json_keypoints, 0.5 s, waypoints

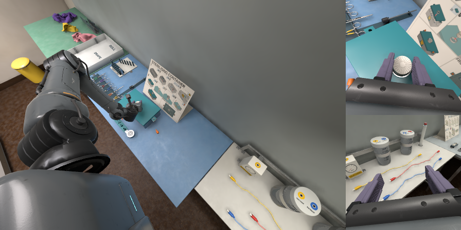R 276 -324 279, 81 -48 -35, -43 -88 21, 94. L 254 611 129, 39 67 -63, 86 -50 0, 40. Base. Head 57 64. Camera 194 53 927, 25 37 -89, 84 -55 0
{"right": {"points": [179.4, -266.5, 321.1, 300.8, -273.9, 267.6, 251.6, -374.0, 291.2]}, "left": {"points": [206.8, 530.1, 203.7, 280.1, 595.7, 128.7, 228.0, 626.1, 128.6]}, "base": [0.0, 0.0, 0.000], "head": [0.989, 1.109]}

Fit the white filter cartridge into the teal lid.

{"right": {"points": [179.2, -267.5, 321.5, 300.5, -274.9, 267.9, 251.3, -375.0, 291.6]}, "left": {"points": [202.7, 525.3, 186.3, 271.5, 591.0, 108.9, 228.4, 617.2, 109.3]}, "head": [0.988, 1.109]}
